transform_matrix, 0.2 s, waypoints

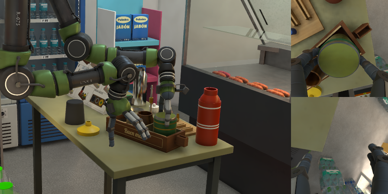R 397 -149 116, 32 -27 -91, 71 -57 41, 126, tips 0 -75 146, 12 74 147, -12 74 147. L 563 75 110, 0 1 -100, -4 -100 -1, 82, tips 0 49 145, 12 -50 146, -12 -50 147. Base. Camera 250 -1534 666, 14 95 -28, 99 -13 5
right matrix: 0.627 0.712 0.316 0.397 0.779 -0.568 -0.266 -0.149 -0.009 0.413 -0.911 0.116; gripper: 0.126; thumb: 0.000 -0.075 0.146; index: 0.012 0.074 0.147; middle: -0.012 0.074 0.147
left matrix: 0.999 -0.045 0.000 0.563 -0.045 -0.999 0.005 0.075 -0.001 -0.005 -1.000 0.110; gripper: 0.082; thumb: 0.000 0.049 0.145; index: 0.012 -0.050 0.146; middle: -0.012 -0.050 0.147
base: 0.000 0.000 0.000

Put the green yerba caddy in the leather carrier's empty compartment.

right matrix: 0.627 0.711 0.316 0.397 0.779 -0.568 -0.266 -0.149 -0.010 0.413 -0.911 0.116
left matrix: 0.999 -0.045 0.001 0.562 -0.045 -0.999 0.005 0.076 0.001 -0.005 -1.000 0.108; gripper: 0.068; thumb: 0.000 0.025 0.143; index: 0.012 -0.030 0.146; middle: -0.012 -0.031 0.146
